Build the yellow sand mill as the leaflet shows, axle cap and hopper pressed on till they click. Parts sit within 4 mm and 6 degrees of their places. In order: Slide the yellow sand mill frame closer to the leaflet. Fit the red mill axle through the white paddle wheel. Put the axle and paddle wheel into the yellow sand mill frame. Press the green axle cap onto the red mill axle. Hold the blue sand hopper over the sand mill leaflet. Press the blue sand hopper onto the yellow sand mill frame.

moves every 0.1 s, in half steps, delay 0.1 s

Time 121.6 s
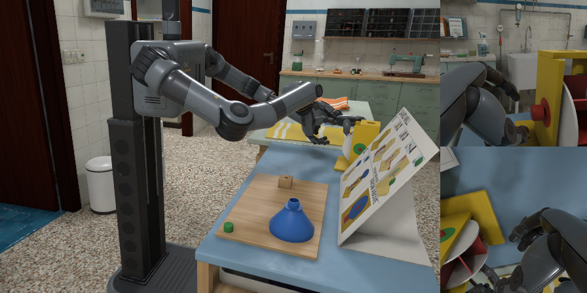C520 R603591544593525526471595509059t517504624i528591626m506568618r487540566e510562468 L637597549513564425411542520024t517482623i526426625m506456575r487460566e533564634

Rt500483498i501514498m500476461 L500500500
hold
Ri500502499m500497490
Rm500499494
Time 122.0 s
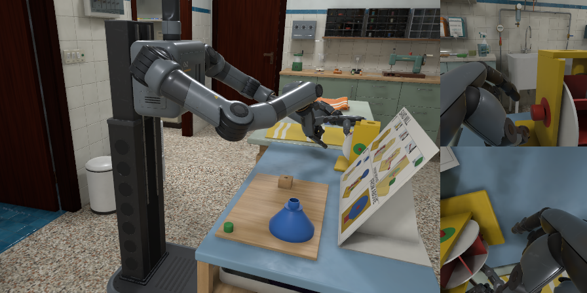C520 R603591544593525526471595509069t517488622i529603625m506543578r487540566e510562468 L637597549513564425411542520024t517482623i526426625m506456575r487460566e533564634

Rm500500496
hold
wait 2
R482498477495500502500t500505502i500501500 L499500502
R461496450489502506500t500513502i499496500 L499500502499502502500
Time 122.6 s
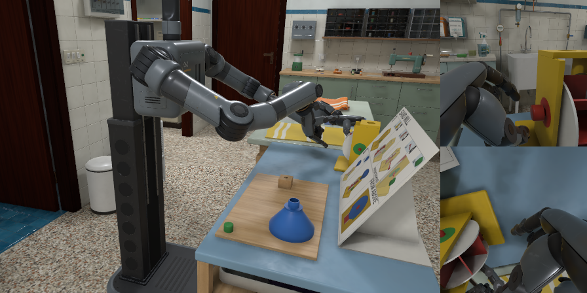C520 R602591542593526526471595508068t517488622i529601625m506544575r487540566e509561466 L637597549513564424411542520024t517482623i526426625m506456575r487460566e533564634

R445496430486502507500t500511502i499490500 L497500501
R437496420483502508500t500511500i499490499 L497500501501502503500
R433500414481502509500t500506500i499491499 L497502503501502503500
R435500415478502510500i499489500 L498500504499502502500
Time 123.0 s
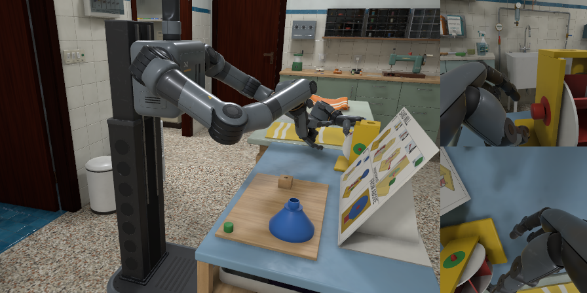C520 R589591525592534521466594497047t517503625i527589625m506544575r487540566e502560452 L636598550511564424411540522024t517482623i526426625m506456575r487460566e534563634

R435500415477502512500t500504498i499487500 L498500504498502504500
R435500415479502513500t500509499i499493500 L497500503500502504500
R433502414479502513500t500511500i500495500 L497500503
R433504412477502514500t500501500i500499500 L497502503501502503500
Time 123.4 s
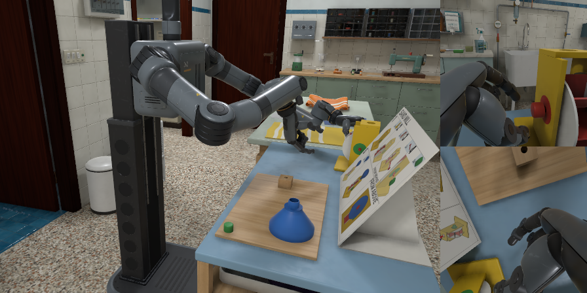C520 R575591506589544514458589482033t517511623i526577625m506544575r487540566e493555439 L635598550508565424410538523024t517482623i526426625m506456575r487460566e534561635

R433504412477502514500t501509500i499487498m500500498r500500499 L496502505500502504500
R435506415476502516500t500499500i500498500m500500499r500500501 L498502506498502504500
R435508415476502516500t500504500m500500501r500500501 L498502504498502504500
R435510415475502517500t499502500m500500501 L498502504500502504500
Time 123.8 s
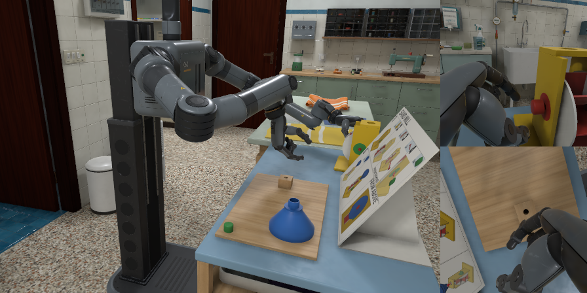C520 R562593490584553505451581469027t517514624i526572624m506544574r487540566e481548429 L635599551505564424410536524024t517482623i526426625m506456575r487460566e535560635

R434510417475502517500i500502500 L498500506501502503500
R434512417474502519500t500502500 L496500505500502504500
R431514418474502519500 L496502505500504504500
R431516418474502519500 L498502506500504504500
